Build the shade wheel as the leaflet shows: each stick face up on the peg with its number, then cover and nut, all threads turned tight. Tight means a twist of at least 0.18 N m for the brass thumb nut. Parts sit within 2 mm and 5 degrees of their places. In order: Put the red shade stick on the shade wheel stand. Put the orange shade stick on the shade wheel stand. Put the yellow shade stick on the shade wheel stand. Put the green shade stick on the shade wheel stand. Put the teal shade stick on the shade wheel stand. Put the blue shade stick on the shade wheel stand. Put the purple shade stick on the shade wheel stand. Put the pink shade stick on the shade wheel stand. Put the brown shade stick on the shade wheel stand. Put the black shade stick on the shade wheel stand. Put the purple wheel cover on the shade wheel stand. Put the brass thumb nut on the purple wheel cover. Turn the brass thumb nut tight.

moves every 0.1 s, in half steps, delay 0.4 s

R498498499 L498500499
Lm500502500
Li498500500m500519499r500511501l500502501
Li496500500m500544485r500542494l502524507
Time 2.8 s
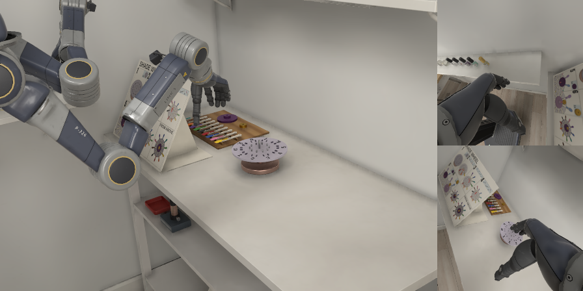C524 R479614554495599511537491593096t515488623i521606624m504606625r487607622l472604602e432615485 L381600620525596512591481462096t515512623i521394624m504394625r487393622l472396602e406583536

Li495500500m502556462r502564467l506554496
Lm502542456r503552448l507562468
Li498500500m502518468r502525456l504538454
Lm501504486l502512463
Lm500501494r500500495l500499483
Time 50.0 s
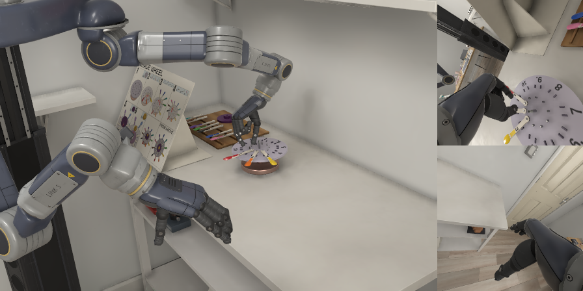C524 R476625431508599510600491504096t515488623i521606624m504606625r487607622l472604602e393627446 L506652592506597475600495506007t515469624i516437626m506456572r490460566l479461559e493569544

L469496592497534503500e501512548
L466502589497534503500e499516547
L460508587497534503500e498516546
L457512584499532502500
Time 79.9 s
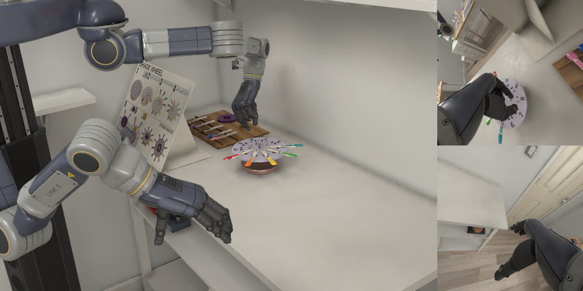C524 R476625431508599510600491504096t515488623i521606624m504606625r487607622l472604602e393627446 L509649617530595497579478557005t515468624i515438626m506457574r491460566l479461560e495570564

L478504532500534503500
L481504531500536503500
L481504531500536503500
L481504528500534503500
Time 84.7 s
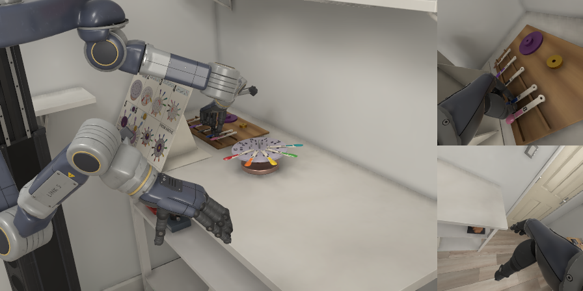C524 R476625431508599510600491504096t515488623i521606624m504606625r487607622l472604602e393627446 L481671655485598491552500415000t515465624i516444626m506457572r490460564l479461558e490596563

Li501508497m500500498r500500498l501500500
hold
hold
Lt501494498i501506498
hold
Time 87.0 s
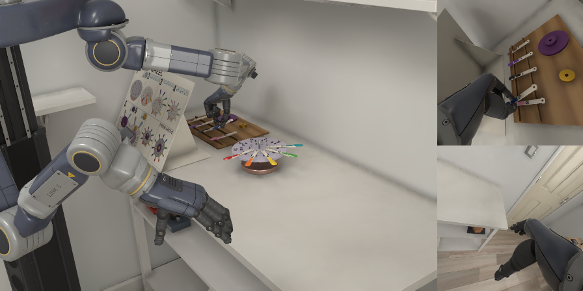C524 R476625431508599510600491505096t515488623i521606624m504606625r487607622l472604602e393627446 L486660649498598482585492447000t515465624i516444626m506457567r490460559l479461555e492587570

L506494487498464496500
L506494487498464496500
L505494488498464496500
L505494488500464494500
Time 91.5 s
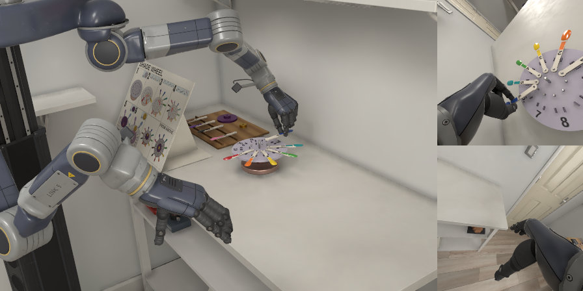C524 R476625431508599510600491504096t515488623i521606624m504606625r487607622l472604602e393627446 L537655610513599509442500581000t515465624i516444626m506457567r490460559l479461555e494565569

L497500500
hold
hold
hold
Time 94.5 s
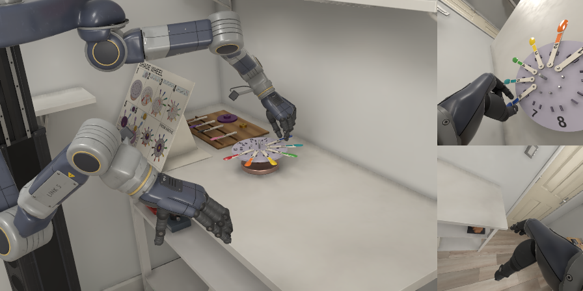C524 R476625431508599510600491504096t515488623i521606624m504606625r487607622l472604602e393627446 L536658610519597513442500582006t515470625i515439626m506457568r490460560l479461555e494566568

L448454450505526515500r500500502l500500502
L450460454505530515500m500499501r500500502
L455470464505534512500r500500502
L461478472505536510500
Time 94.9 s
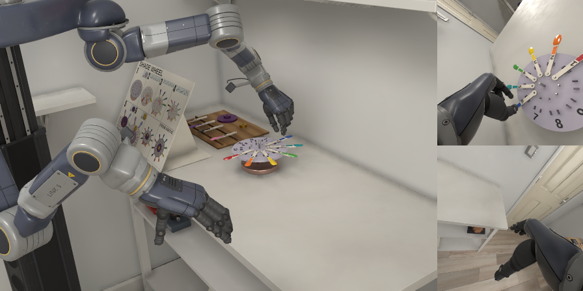C524 R476625431508599510600491504096t515488623i521606624m504606625r487607622l472604602e393627446 L531649604514598514448495585006t515469625i515438625m506457573r490460563l479461558e494558558

L467482480503536508500
L470486485503534505500
L473490488502534504500
L474492491502536504500
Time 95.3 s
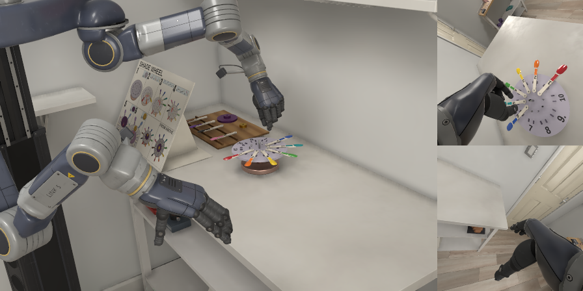C524 R476625431508599510600491504096t515488623i521606624m504606625r487607622l472604602e393627446 L520642595509598516471487595006t515469625i515438625m506456574r490460565l478461559e493553549

L477494496503536503500
L479494497502536501500
L480496499500536503500
L482498503500536503500
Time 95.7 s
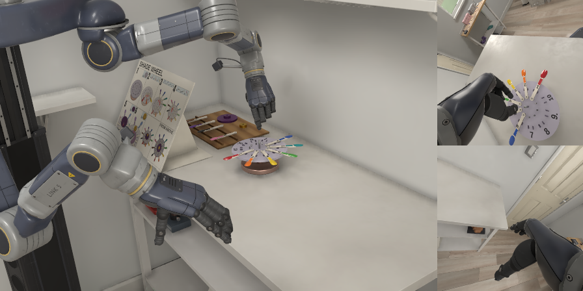C524 R476625431508599510600491505096t515488623i521606624m504606625r487607622l472604602e393627446 L515639592509598516494484599006t515469625i515438625m506456574r490460566l478461559e492553546

L482498506500536500500
L484498507500534500500
L482500509500534500500
L482500511499536502500
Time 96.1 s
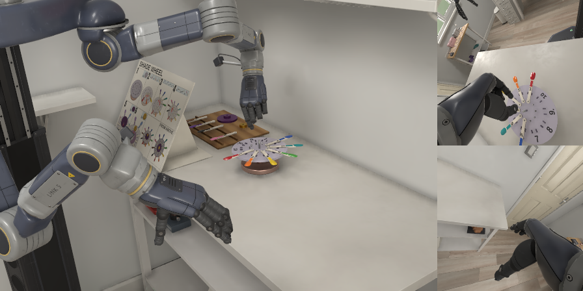C524 R476625431508599510600491504096t515488623i521606624m504606625r487607622l472604602e393627446 L511638591512598514522483596006t515469625i515438625m506456574r490460566l478461559e492554544

L486500514499536502500
L486502517500536500500
L484502518500534500500
L486502522499534502500
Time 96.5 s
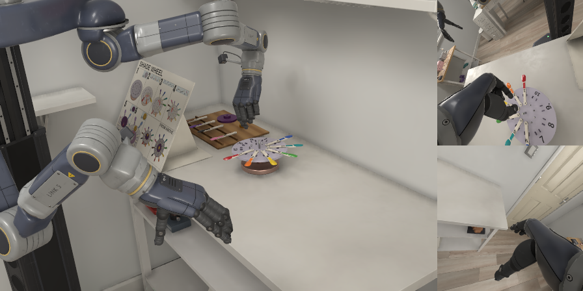C524 R476625431508599510600491504096t515488623i521606624m504606625r487607622l472604602e393627446 L508638593515598510548483586006t515469625i515438625m506456574r490460566l478461559e492555544

L486502525499536502500
L486502525499536502500
L487504528499536502500
L486504532499536502500
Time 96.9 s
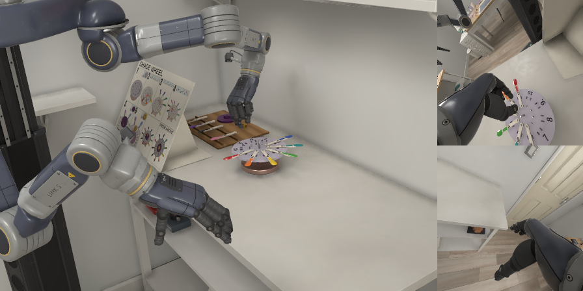C524 R476625431508599510600491504096t515488623i521606624m504606625r487607622l472604602e393627446 L505639596517598505570484570006t515469625i515438625m506456574r490460566l478461559e493558545

L486504538499534502500
L485506542499534504500
L484506547499536504500
L484506550497536503500
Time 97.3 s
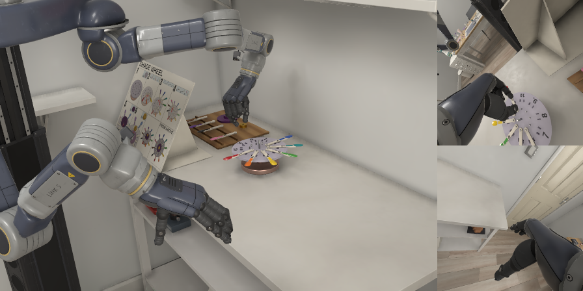C524 R476625431508599510600491504096t515488623i521606624m504606625r487607622l472604602e393627446 L502640603516599498588487545006t515469625i515438625m506456574r490460566l478461559e494561548

L483508557497534503500
L481508563499534504500
L480508570499536504500
L478510576499536504500
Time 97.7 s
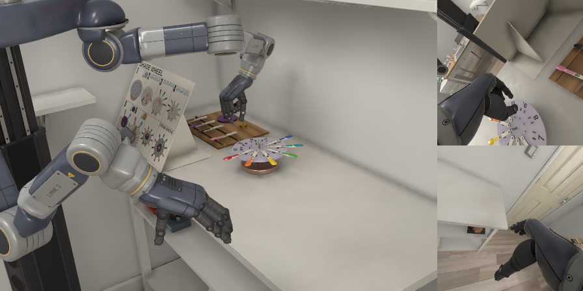C524 R476625431508599510600491504096t515488623i521606624m504606625r487607622l472604602e393627446 L499642613512599492598490519006t515469625i515438625m506456574r490460566l478461559e495565553

L472512582499534504500
L469514586500534506500
L464514588502536504500
L461516585500536503500
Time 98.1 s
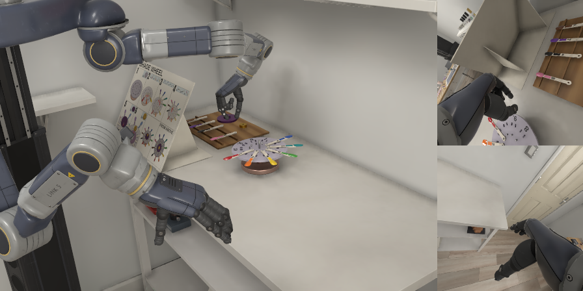C524 R476625431508599510600491504096t515488623i521606624m504606625r487607622l472604602e393627446 L495644627506599488599493492006t515469625i515438625m506456574r490460566l478461559e495569561

L460518581500536503500
L458520577500536503500
L457520569500534503500
L457520563502534501500
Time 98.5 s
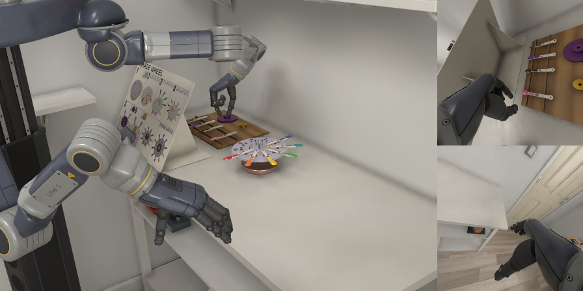C524 R476625431508599510600491504096t515488623i521606624m504606625r487607622l472604602e393627446 L489647644499599486595497469006t515469625i515438625m506456574r490460566l478461559e494573570

L455522559502536501500
L455524553502536501500
L456526549502536501500
L457526547502534501500
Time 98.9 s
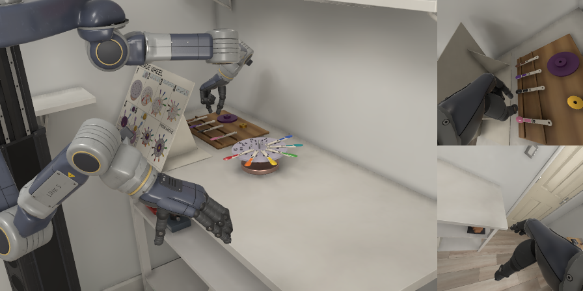C524 R476625431508599510600491504096t515488623i521606624m504606625r487607622l472604602e393627446 L480652662492599486583499444006t515469625i515438625m506456574r490460566l478461559e492577579

L465528538500528500500
L471530528500522500500
L481530516502514501500
L493526505
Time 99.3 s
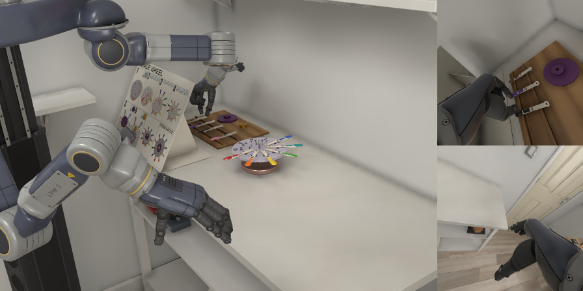C524 R476625431508599510600491504096t515488623i521606624m504606625r487607622l472604602e393627446 L471657674487599489564500423006t515469625i515438625m506456574r490460566l478461559e490580585

L500514500
L497504500
hold
hold
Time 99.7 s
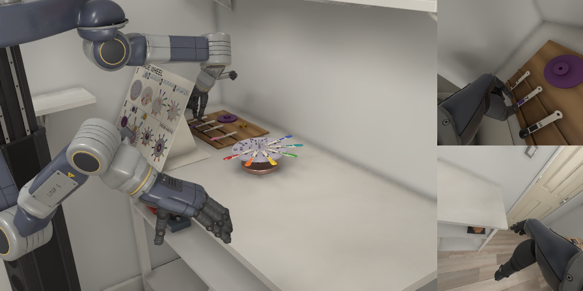C524 R476625431508599510600491504096t515488623i521606624m504606625r487607622l472604602e393627446 L465664681484598491550500413006t515469625i515438625m506456574r490460566l478461559e487583590

L498498499
hold
hold
hold
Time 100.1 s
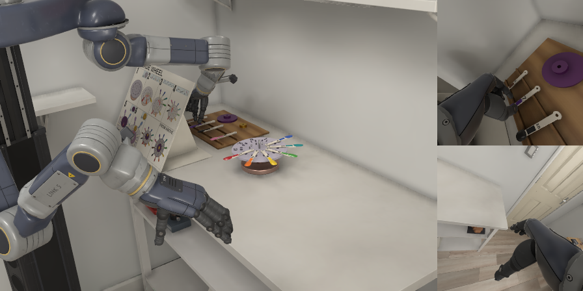C524 R476625431508599510600491504096t515488623i521606624m504606625r487607622l472604602e393627446 L465666681484598491550500413006t515469625i515438625m506456574r490460566l478461559e486584591

L498504499
L498512496
L498516496
L498516499
L497512500498498499500
L497508500
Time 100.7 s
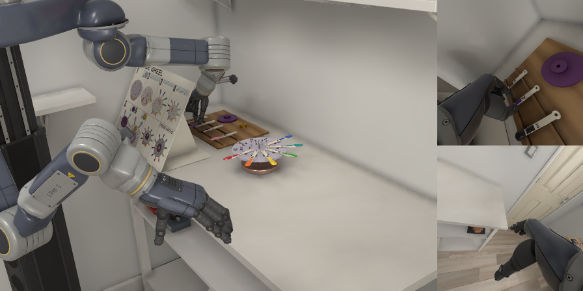C524 R476625431508599510600491504096t515488623i521606624m504606625r487607622l472604602e393627446 L465667681484598491550500413006t515469625i515438625m506456574r490460566l478461559e487585591

hold
hold
hold
Lt499494500i500504501
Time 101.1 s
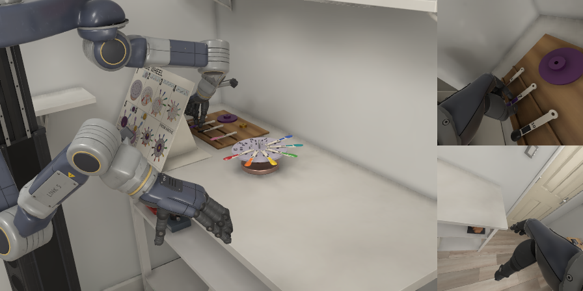C524 R476625431508599510600491504096t515488623i521606624m504606625r487607622l472604602e393627446 L465671681485598491550500414006t515469625i515438625m506456574r490460566l478461559e486587591

hold
Li501505500
Lt500495500i501508500
Lt501497499i501505499
Lt501493497i501508497m500500498r500500498l500500498
Lt501492497m500500497r500500497l501500497
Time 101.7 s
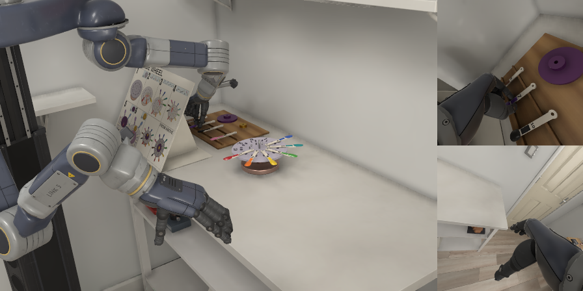C524 R476625431508599510600491504096t515488623i521606624m504606625r487607622l472604602e393627446 L465671681485598491550500414001t515465625i515440626m506456574r490460566l478461559e486587591

Lt501490497i501509497m500500497
Lt501491498m500500497r500500497l501499497
Lm500500497r500500497
hold
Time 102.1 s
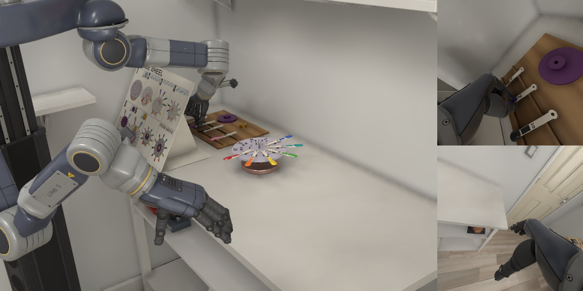C524 R476625431508599510600491504096t515488623i521606624m504606625r487607622l472604602e393627446 L465671681485598491550500414000t515464625i516443626m506456574r490460565l478461559e486587591

Lt501493498i501507498m500500498l501501500
hold
hold
hold
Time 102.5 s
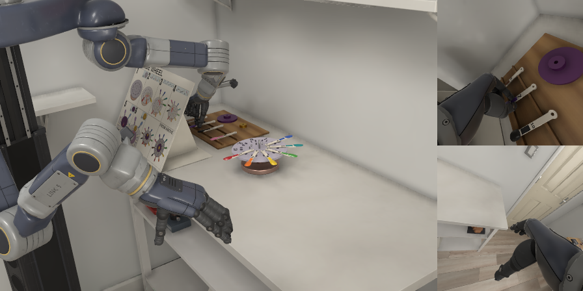C524 R476625431508599510600491504096t515488623i521606624m504606625r487607622l472604602e393627446 L465671681485598491550500414000t515463625i516443626m506456570r490460561l479460555e486587591

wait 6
L498478499
L501460496501496498500
L511456483501484498500
L521460473498474499500
L527466468497468497500
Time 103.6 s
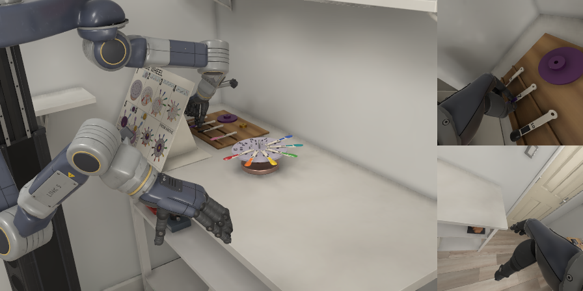C524 R476625431508599510600491504096t515488623i521606624m504606625r487607622l472604602e393627446 L465670681485598491550500414000t515463625i516443626m506456568r491460561l480461555e486587591

L530472465497466497500
L530474462497464497500
L528476458498464496500
L529478457498464496500
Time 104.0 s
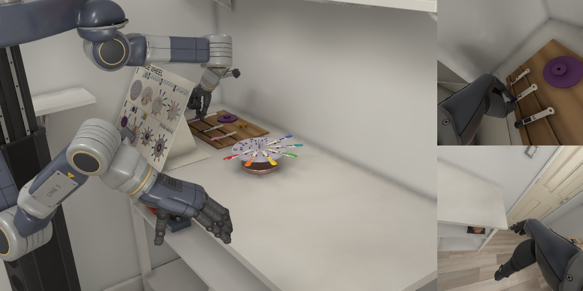C524 R476625431508599510600491504096t515488623i521606624m504606625r487607622l472604602e393627446 L470661676488599488565498424000t515463625i516443626m506456568r491460561l480461555e488582587

L530480455497464495500
L529480451497464495500
L530482447498464496500
L531482442498466496500
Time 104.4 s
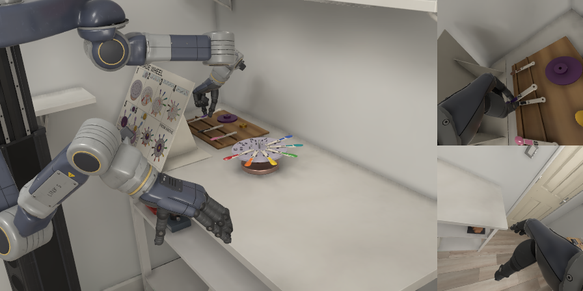C524 R476625431508599510600491505096t515488623i521606624m504606625r487607622l472604602e393627446 L476656668494599485581496442000t515463625i516443626m506456568r491460561l480461555e490580585

L529484438498466496500
L527486434498464496500
L527486431498464496500
L526490433500464497500
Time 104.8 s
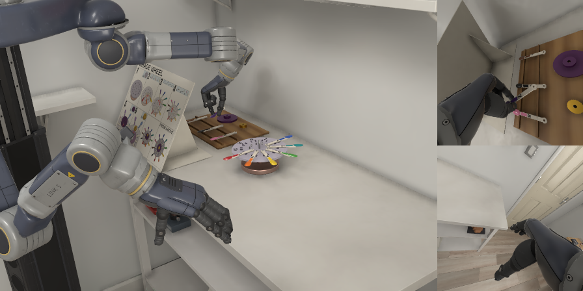C524 R476625431508599510600491504096t515488623i521606624m504606625r487607622l472604602e393627446 L484652656502599484594493467000t515463625i516443626m506456568r491460561l480461555e491576582

L523492436498464499500
L521492442497464497500
L518494445500464497500
L517496452500466497500
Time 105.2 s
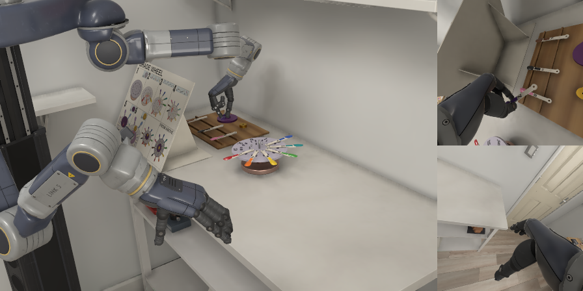C524 R476625431508599510600491504096t515488623i521606624m504606625r487607622l472604602e393627446 L491649641509598485599490494000t515463625i516443626m506456568r491460561l480461555e493573576

L517496459500466497500
L514498465498464499500
L514500468498464499500
L513498472501464498500
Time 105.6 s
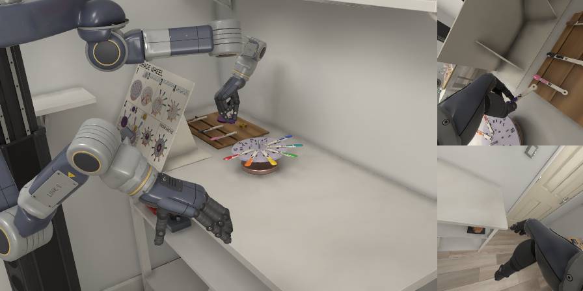C524 R476625431508599510600491504096t515488623i521606624m504606625r487607622l472604602e393627446 L496648628514598488597488521000t515463625i516443626m506456568r491460561l480461555e494570570

L512498476501464498500
L511498478498464499500
L511498481498464499500
L510500485500464500500
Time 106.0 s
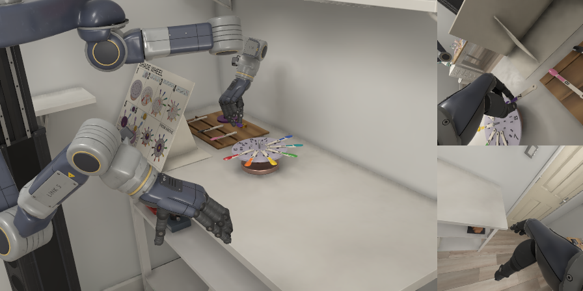C524 R476625431508599510600491504096t515488623i521606624m504606625r487607622l472604602e393627446 L501648621518598493587487547000t515463625i516443626m506456568r491460561l480461555e495568568

L510500488500466500500
L512498489501466498500
L512498489501464498500
L511500491500464500500
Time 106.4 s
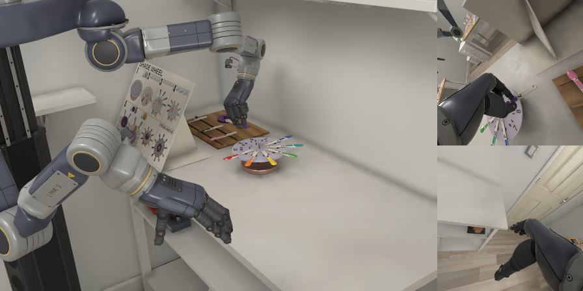C524 R476625431508599510600491504096t515488623i521606624m504606625r487607622l472604602e393627446 L504648616519598499568487572000t515463625i516443626m506456568r491460561l480461555e494565568

L511500493500464500500e499490510
L511500496498464499500e498488506
L511498496498464499500e497488503
L511498496500466500500
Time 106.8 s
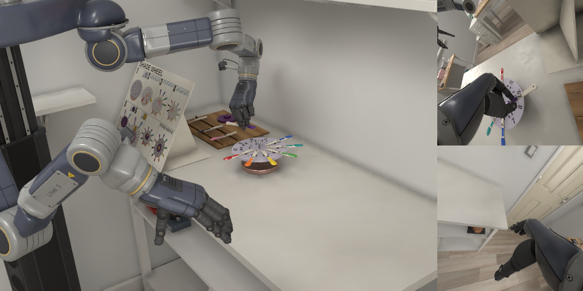C524 R476625431508599510600491504096t515488623i521606624m504606625r487607622l472604602e393627446 L507648614519598505546487588000t515463625i516443626m506456568r491460561l480461555e494564568

L511498496500466500500
L510500498500464500500
L510500498498464499500
L510498501498464499500
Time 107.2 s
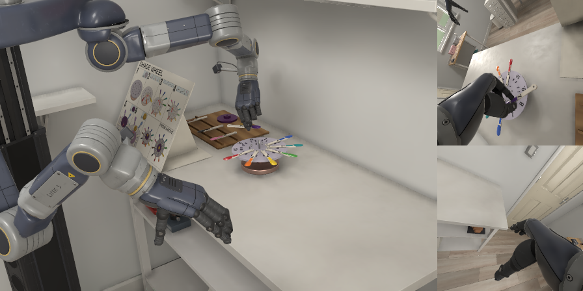C524 R476625431508599510600491505096t515488623i521606624m504606625r487607622l472604602e393627446 L510649613516598510520487597000t515463625i516443626m506456568r491460561l480461555e494561569

L512498502500464500500
L510500503500464500500
L512500502498466499500
L510498503498466499500
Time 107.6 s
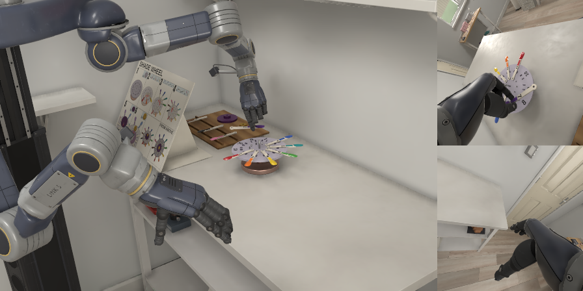C524 R476625431508599510600491504096t515488623i521606624m504606625r487607622l472604602e393627446 L513649613514598513496488599000t515463625i516443626m506456568r491460561l480461555e494560569

L510498503498464499500
L510500503498464499500
L509500505498464499500
L510498506498464496500
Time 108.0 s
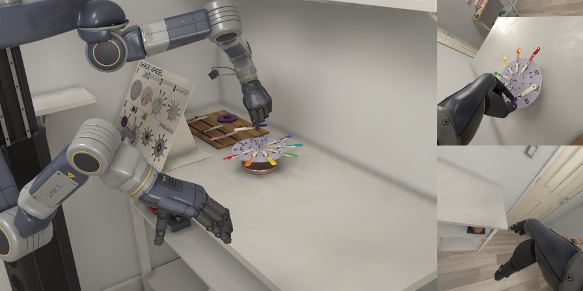C524 R476625431508599510600491504096t515488623i521606624m504606625r487607622l472604602e393627446 L516649614509598515465488593000t515463625i516443626m506456568r491460561l480461555e494558569

L510498506498464496500
L509500505497466497500
L510500506498466496500
L509500508498464496500
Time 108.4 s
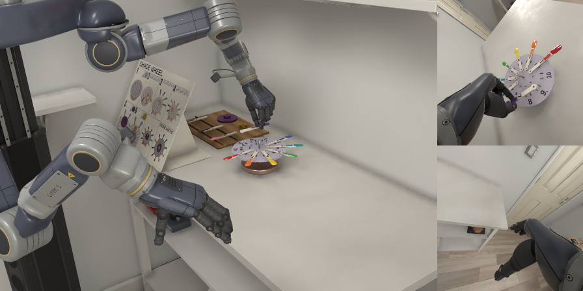C524 R476625431508599510600491504096t515488623i521606624m504606625r487607622l472604602e393627446 L518649615506599516443490582000t515463625i516443626m506456568r491460561l480461555e493557568

L509500508497464495500
L509502508498466493500
L508504506498466493500
L505506507500470494500
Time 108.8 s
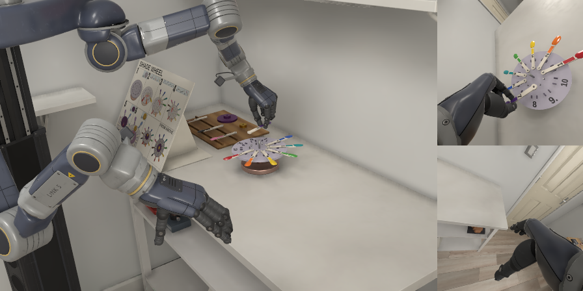C524 R476625431508599510600491504096t515488623i521606624m504606625r487607622l472604602e393627446 L521650617504599516423493563000t515463625i516443626m506456568r491460561l480461555e493555567

L505508507500476494500e503510487
L502514504500486497500e506524487
L500518500501494498500e505524491
L498512499e502514494
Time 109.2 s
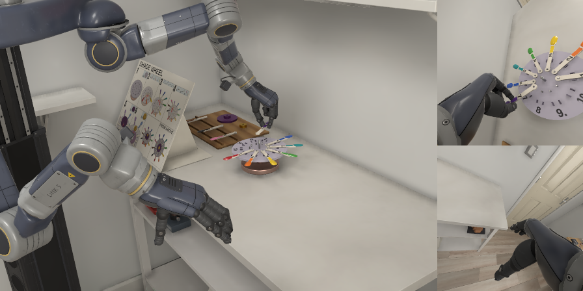C524 R476625431508599510600491504096t515488623i521606624m504606625r487607622l472604602e393627446 L524651619504599515408498538000t515463625i516443626m506456568r491460561l480461555e493554565

Le501508496
L497498500
hold
hold
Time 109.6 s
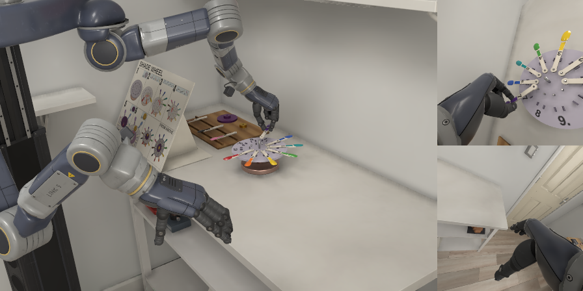C524 R476625431508599510600491504096t515488623i521606624m504606625r487607622l472604602e393627446 L525655619504599515405500531000t515463625i516443626m506456568r491460561l480461555e494557564

L497502500501500498500
L497504500505500497500
L497504500507500498500
L498504499504500498500
hold
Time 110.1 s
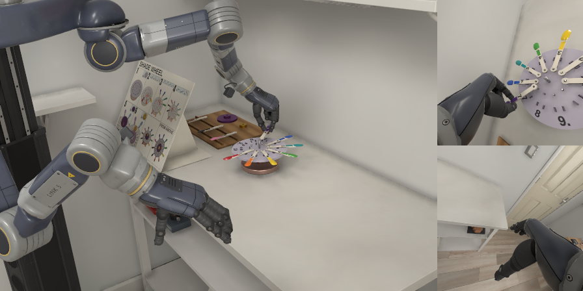C524 R476625431508599510600491504096t515488623i521606624m504606625r487607622l472604602e393627446 L525655619505599515405500532000t515463625i516443626m506456568r491460561l480461555e494558563

L497498500501500498500
hold
hold
hold
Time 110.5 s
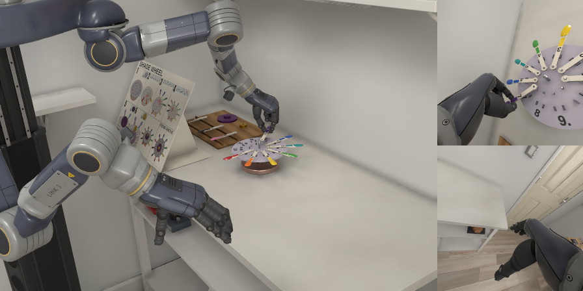C524 R476625431508599510600491504096t515488623i521606624m504606625r487607622l472604602e393627446 L525656619506598519405500532000t515463625i516443626m506456568r491460561l480461555e494559562

L496504499
L496510499
L496510499
L497504497
L497502497
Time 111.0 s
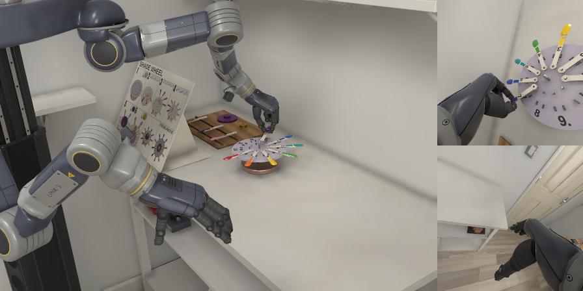C524 R476625431508599510600491504096t515488623i521606624m504606625r487607622l472604602e393627446 L525656620507598519405500532000t515463625i516443626m506456568r491460561l480461555e494559562

L495502496
L497504497503500500500
L498504499504500498500
L497502500504500498500
